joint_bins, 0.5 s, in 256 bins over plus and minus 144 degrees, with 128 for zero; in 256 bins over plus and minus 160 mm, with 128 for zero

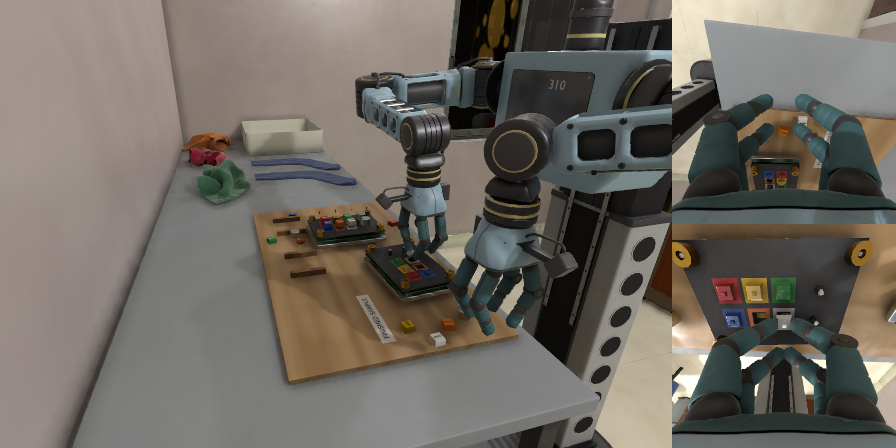R joints 86 16 -96 106 -92 85 -4, 350 17 61, -8 -2 -100, 7 -100 1, 11, tips 18 -14 131, 19 14 131, -19 7 130, -19 -7 130. L joints 117 72 -124 127 -89 78 58, 381 271 91, 0 0 -100, 100 9 0, 22, tips 19 19 132, 19 -19 131, -19 -19 131, -19 19 131. Torso joints 651. Base. Camera 693 629 403, -25 -89 -39, -96 27 0

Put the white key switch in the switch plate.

128 128 128 128 128 128 128 0 128 128 128 128 128 128 128 128 128 128 128 128 128 128 128 128 128 128 128 51 128 128 128 128 128 128 128 128 128 128 128 128 128 128 128 128
